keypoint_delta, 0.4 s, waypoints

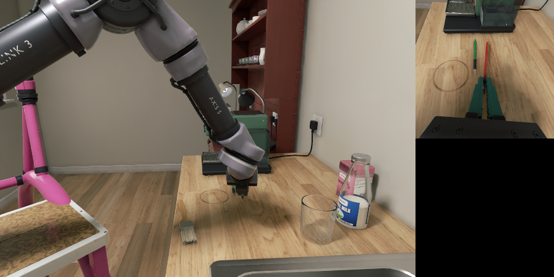R 104 370 718, 12 73 67, 99 -2 -16, 7. Camera 1316, 0 27 96, 100 1 0

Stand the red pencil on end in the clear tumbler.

R510396481548514474532502482
